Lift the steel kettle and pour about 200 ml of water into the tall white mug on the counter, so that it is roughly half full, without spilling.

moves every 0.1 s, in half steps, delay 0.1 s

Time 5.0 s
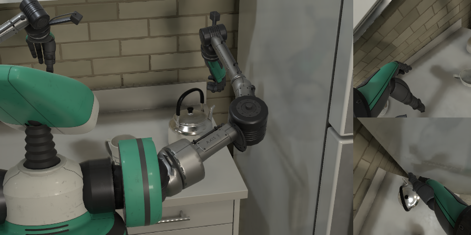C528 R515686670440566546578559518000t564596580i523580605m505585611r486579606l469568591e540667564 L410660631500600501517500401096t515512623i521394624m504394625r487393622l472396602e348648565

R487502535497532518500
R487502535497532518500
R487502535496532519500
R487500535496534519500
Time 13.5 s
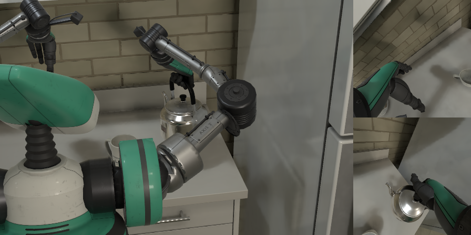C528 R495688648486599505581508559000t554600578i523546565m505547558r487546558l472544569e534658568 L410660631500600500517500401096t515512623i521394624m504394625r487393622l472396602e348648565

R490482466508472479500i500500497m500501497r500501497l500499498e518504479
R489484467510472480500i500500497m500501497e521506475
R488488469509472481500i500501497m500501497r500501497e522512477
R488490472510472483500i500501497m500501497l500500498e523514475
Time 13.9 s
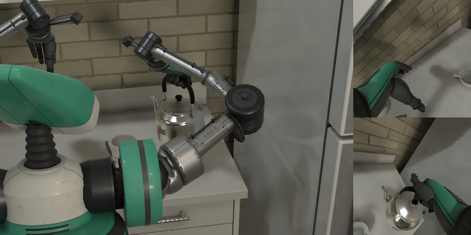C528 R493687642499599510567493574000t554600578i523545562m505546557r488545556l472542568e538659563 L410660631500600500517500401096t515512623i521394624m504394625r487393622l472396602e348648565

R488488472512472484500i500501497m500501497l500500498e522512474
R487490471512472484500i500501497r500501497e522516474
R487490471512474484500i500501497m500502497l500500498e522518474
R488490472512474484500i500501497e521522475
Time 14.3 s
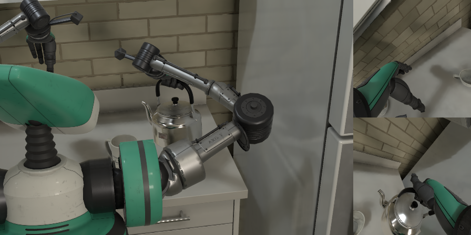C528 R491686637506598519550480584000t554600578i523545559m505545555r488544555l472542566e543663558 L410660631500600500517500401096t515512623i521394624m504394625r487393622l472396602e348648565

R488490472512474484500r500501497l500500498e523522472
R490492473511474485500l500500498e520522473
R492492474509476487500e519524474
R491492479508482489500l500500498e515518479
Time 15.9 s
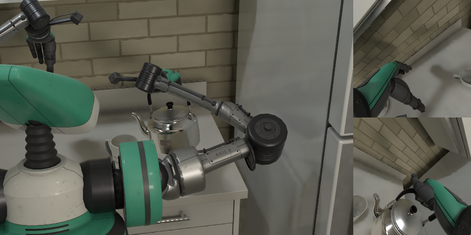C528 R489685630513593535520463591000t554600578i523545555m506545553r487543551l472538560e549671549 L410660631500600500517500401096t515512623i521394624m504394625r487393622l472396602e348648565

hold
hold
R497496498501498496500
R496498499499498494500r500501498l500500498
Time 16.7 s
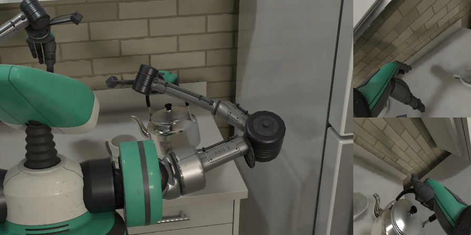C528 R487687630517592534516463592000t554600578i523545555m506544553r487543551l472537558e548670550 L410660631500600500517500401096t515512623i521394624m504394625r487393622l472396602e348648565

R485514504496494482500
R485516504496494482500r500501498
R485514504495494484500
R487510501495496486500
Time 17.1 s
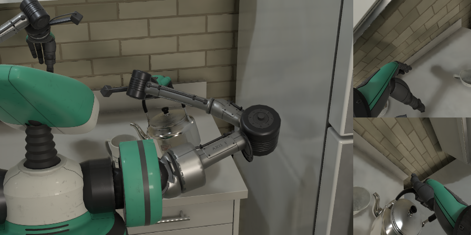C528 R485691632526591533508464593000t554600578i523545555m506544553r488543551l473537559e546668554 L410660631500600500517500401096t515512623i521394624m504394625r487393622l472396602e348648565

R490504500495498489500
R494500498499498492500
R497496498
Rl499500498
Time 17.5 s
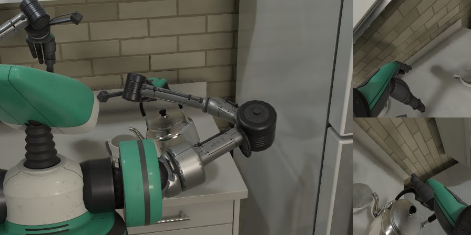C528 R483694632530590532504465594000t554600578i523545555m506544553r488543550l473537559e545667557 L410660631500600500517500401096t515512623i521394624m504394625r487393622l472396602e348648565

hold
hold
Rr500501498
hold
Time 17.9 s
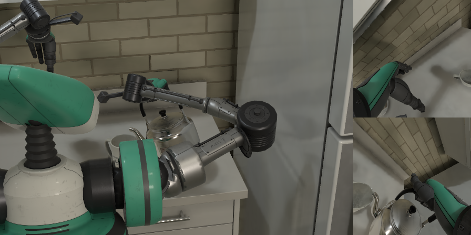C528 R483694632530590532504465594000t554600578i523545555m506544553r488543550l472537558e545667557 L410660631500600500517500401096t515512623i521394624m504394625r487393622l472396602e348648565

hold
R498492499498500496500
hold
hold
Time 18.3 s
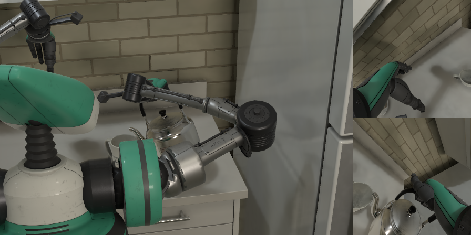C528 R483694632531590532504465594000t554600578i523545555m506544553r488543550l472537558e545667557 L410660631500600500517500401096t515512623i521394624m504394625r487393622l472396602e348648565

R498494496
R498492496
R500488497496496495500
R498484499497494490500
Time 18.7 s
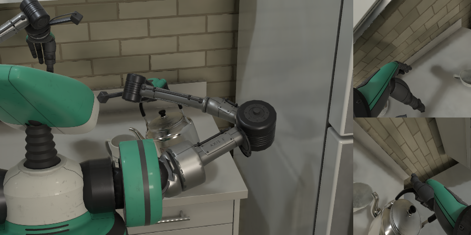C528 R483694632531590532503465594000t554600578i523545555m506544553r488543550l472537558e545667557 L410660631500600500517500401096t515512623i521394624m504394625r487393622l472396602e348648565

R496486499497494488500
R491490499497498488500
R491492499497500488500
R491492499497500488500e490478510
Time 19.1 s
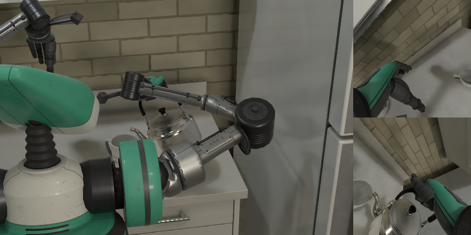C528 R483692633536588531498467594000t554600578i523545555m506544553r488543550l472536558e544665558 L410660631500600500517500401096t515512623i521394624m504394625r487393622l472396602e348648565

R491492499497500488500e489480509 Le498494499
R490492497497500488500e491482513
R490492497497500488500e489484515
R490494497497500488500e488482513
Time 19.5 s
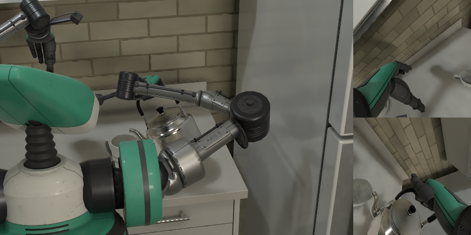C528 R482692633541586530496468595000t554600578i523545555m506544553r488543550l473536558e541662560 L410660631500600500517500401096t515512623i521394624m504394625r487393622l472396602e348647564

R490494500497500488500e487484515
R490494500497500488500e484482515
R490494500497500488500e488484513
R491494499497500490500e486486512
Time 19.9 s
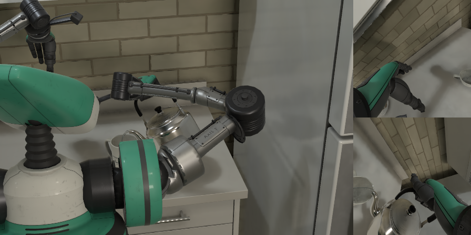C528 R480692633547583529494470595000t554600578i523545555m506544553r488543550l473536559e539660563 L410660631500600500517500401096t515512623i521394624m504394625r487393622l472396602e348647564

R492492497498500493500e489488509
Re495492504
hold
hold
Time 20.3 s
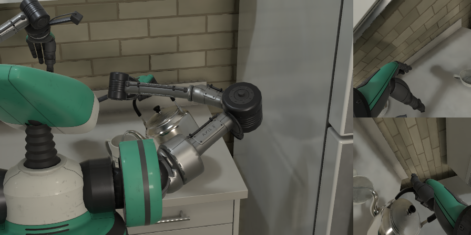C528 R479692633549582529493471595000t554600578i523545555m506544553r488543550l473536559e537658564 L410660631500600500517500401096t515512623i521394624m504394625r487393622l472396602e348647564

hold
hold
hold
hold
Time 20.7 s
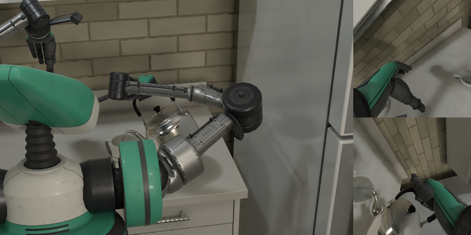C528 R479692633549582529493471595000t554600578i523545555m506544553r488543550l473536559e537658564 L410660631500600500517500401096t515512623i521394624m504394625r487393622l472396602e348647564

hold
hold
R501492498498502496500
R504490498498502493500
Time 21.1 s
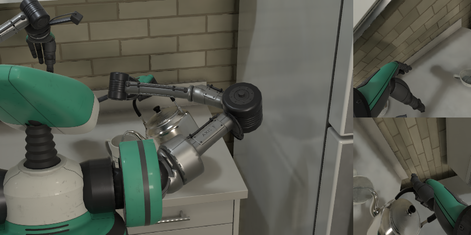C528 R479692633549582529493471595000t554600578i523545555m506544553r488543550l473536559e537658564 L410660631500600500517500401096t515512623i521394624m504394625r487393622l472396602e348647564

hold
hold
R497494498499500494500
hold
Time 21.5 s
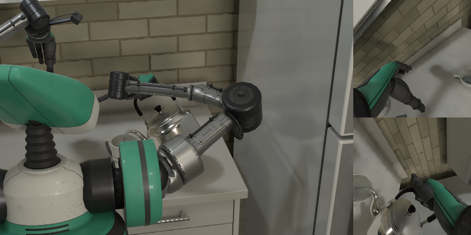C528 R480692633550582528493471596000t554600578i523545555m506544553r488543550l473536559e537658564 L410660631500600500517500401096t515512623i521394624m504394625r487393622l472396602e348647564

hold
R497492498496502495500
hold
R495494496498500493500
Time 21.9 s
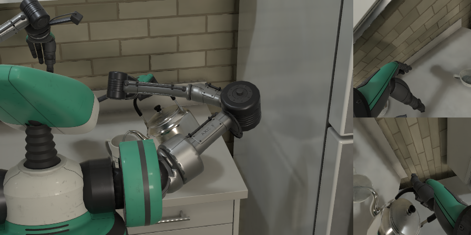C528 R480692634552581527494472596000t554600578i523545555m506544553r488543550l473536559e536658565 L410660631500600500517500401096t515512623i521394624m504394625r487393622l472396602e348647564

R495496496
R495494496
R496492499499500494500
hold
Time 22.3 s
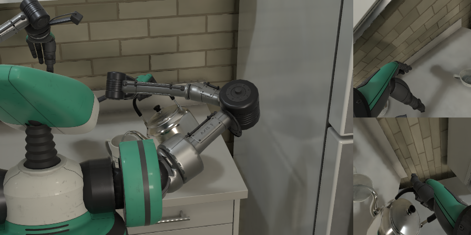C528 R480692633553580527493472596000t554600578i523545555m506544553r488543550l473536559e536657566 L410660631500600500517500401096t515512623i521394624m504394625r487393622l472396602e348647564

R497494498
R495494496498500496500
R495492496498500493500
hold
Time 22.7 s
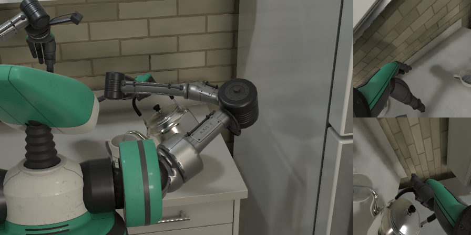C528 R479692634554580527492473596000t554600578i523545555m506544553r488543550l473536559e535657566 L410660631500600500517500401096t515512623i521394624m504394625r487393622l472396602e348647564

R497492498
R497492498498500496500
R497492498
R496494499498500493500
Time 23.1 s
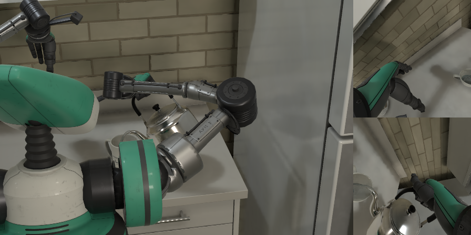C528 R479691634555579527492473596000t554600578i523545555m506544553r488543550l473536559e534656567 L410660631500600500517500401096t515512623i521394624m504394625r487393622l472396602e348647564

R494494498
hold
R497492498498500496500
R497492498499500494500
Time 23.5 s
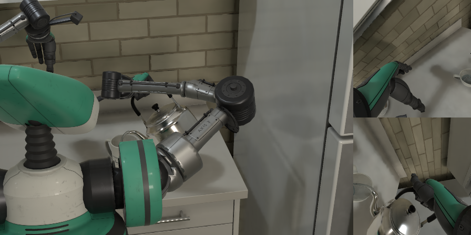C528 R478691634557578526492474596000t554600578i523545555m506544553r488543550l473536559e533655568 L410660631500600500517500401096t515512623i521394624m504394625r487393622l472396602e348647564

hold
hold
hold
hold
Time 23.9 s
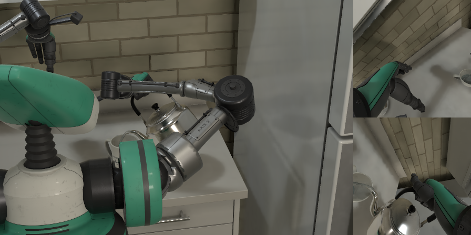C528 R478691634557577526491474596000t554600578i523545555m506544553r488543550l473536559e533655568 L410660631500600500517500401096t515512623i521394624m504394625r487393622l472396602e348647564

hold
hold
hold
hold
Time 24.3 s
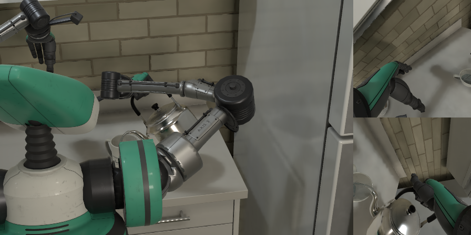C528 R478691634557577526491474596000t554600578i523545555m506544553r488543550l473536559e533655568 L410660631500600500517500401096t515512623i521394624m504394625r487393622l472396602e348647564

hold
hold
hold
hold
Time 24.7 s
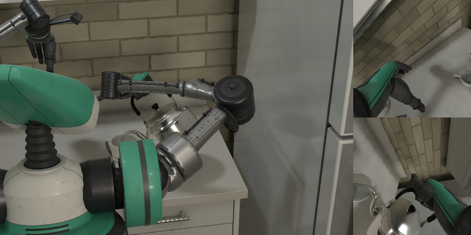C528 R478691634557577526491474596000t554600578i523545555m506544553r488543550l473536559e533655568 L410660631500600500517500401096t515512623i521394624m504394625r487393622l472396602e348647564

hold
R498494499498502496500
R498492499498506496500
hold
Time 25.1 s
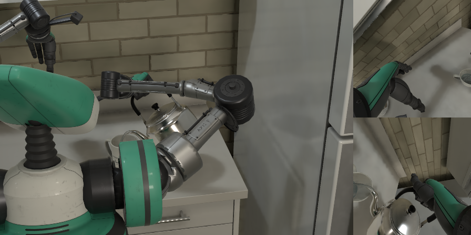C528 R478691634558577526492474596000t554600578i523545555m506544553r488543550l473536559e533655568 L410660631500600500517500401096t515512623i521394624m504394625r487393622l472396602e348647564

hold
hold
hold
hold
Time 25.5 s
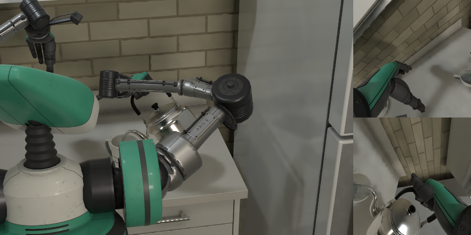C528 R478690634559577525494474596000t554600578i523545555m506544553r488543550l473536559e532654569 L410660631500600500517500401096t515512623i521394624m504394625r487393622l472396602e348647564

hold
hold
hold
hold
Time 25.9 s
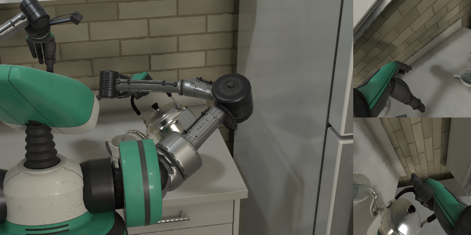C528 R478691634559577525494474596000t554600578i523545555m506544553r488543550l473536559e532654569 L410660631500600500517500401096t515512623i521394624m504394625r487393622l472396602e348647564

hold
hold
R500496497498500499500
R508498496501500508500
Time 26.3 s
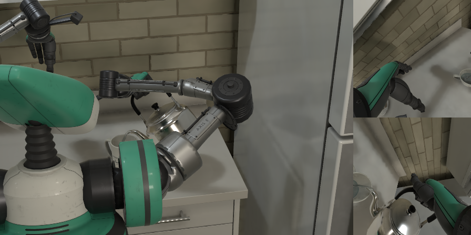C528 R478690634559577525494474596000t554600578i523545555m506544553r488543550l473536559e532654569 L410660631500600500517500401096t515512623i521394624m504394625r487393622l472396602e348647564

R516500495504500515500
R520498493505500521500r500501498
R520496493505500521500
R519496491503500522500
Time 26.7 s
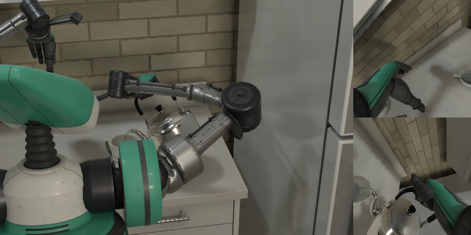C528 R481691633548583527497471596000t554600578i523545555m506544553r488543550l473536559e537658565 L410660631500600500517500401096t515512623i521394624m504394625r487393622l472396602e348647564

R518496493503500520500
R509494494503500512500l499501498
R502494497
hold
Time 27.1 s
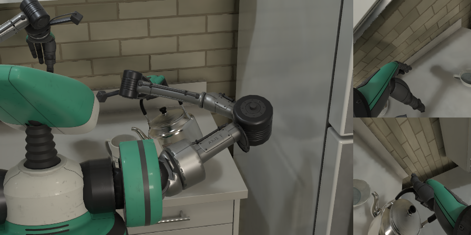C528 R484692633537588530501468595000t554600578i523545555m506544553r488543550l473536558e543664559 L410660631500600500517500401096t515512623i521394624m504394625r487393622l472396602e348647564

hold
R498494499498500499500
R500494497
Re501494496
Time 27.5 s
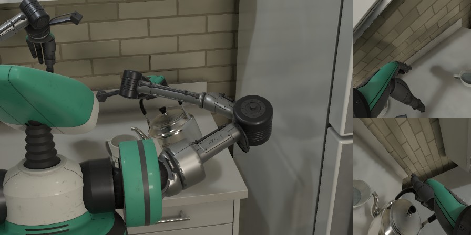C528 R484692633537588530501468595000t554600578i523545555m506544553r488543550l473536558e543664559 L410660631500600500517500401096t515512623i521394624m504394625r487393622l472396602e348647564

hold
hold
hold
hold
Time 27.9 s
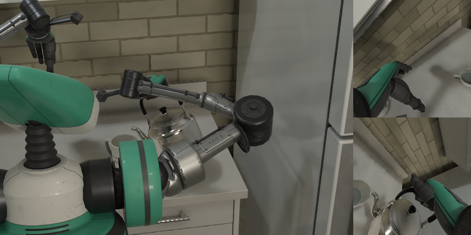C528 R484692633537588530501468595000t554600578i523545555m506544553r488543550l473536558e543664559 L410660631500600500517500401096t515512623i521394624m504394625r487393622l472396602e348647564

hold
hold
hold
hold
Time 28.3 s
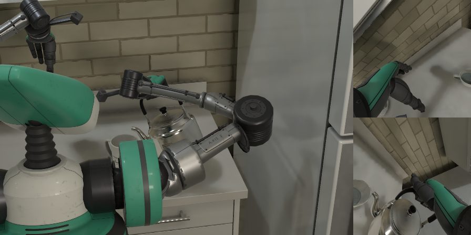C528 R484692633537588530501468595000t554600578i523545555m506544553r488543550l473536558e543664559 L410660631500600500517500401096t515512623i521394624m504394625r487393622l472396602e348647564

hold
hold
hold
hold
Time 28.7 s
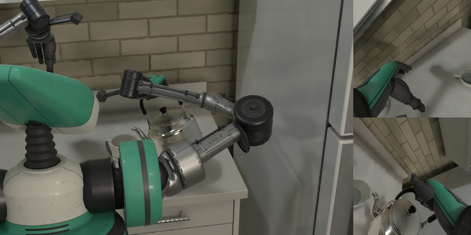C528 R484692633537588530501468595000t554600578i523545555m506544553r488543550l473536558e543664559 L410660631500600500517500401096t515512623i521394624m504394625r487393622l472396602e348647564

hold
hold
hold
hold
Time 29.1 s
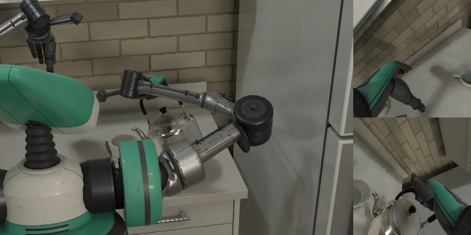C528 R484692633537588530501468595000t554600578i523545555m506544553r488543550l473536558e543664559 L410660631500600500517500401096t515512623i521394624m504394625r487393622l472396602e348647564

R501492496500500500500
R504488495500500503500
R508482493501500508500
R512480494502500511500
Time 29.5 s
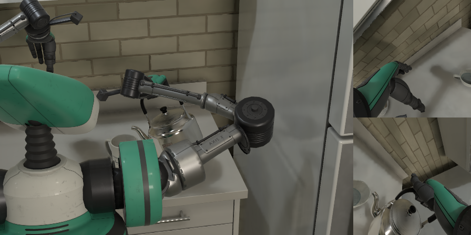C528 R485691633535589530502467594000t554600578i523545555m506544553r488543550l473536558e544665558 L410660631500600500517500401096t515512623i521394624m504394625r487393622l472396602e348647564

R516476495504500515500
R523476499504502518500
R527480510505502521500
R531488522505504521500
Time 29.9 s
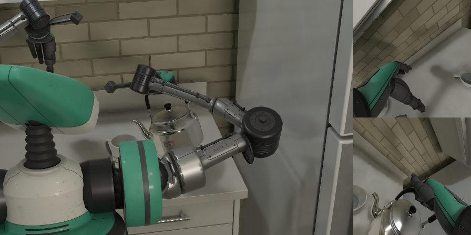C528 R488688633524591533507465593000t554600578i523545555m506544553r488543550l472536558e547669553 L410660631500600500517500401096t515512623i521394624m504394625r487393622l472396602e348647564

R532498538506508519500l500500498
R531510552505510516500
R529524568503510512500r500501498
R529534578503512510500l499500498e490488520
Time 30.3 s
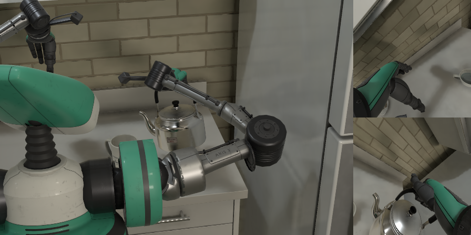C528 R494690642513593535517463591000t554600578i523545555m506544553r488543550l473536557e549673550 L410660631500600500517500401096t515512623i521394624m504394625r487393622l472396602e348647564

R527542584504514508500
R523544587504514505500r500502498
R522546588503514502500
R519544589503514502500l500500498
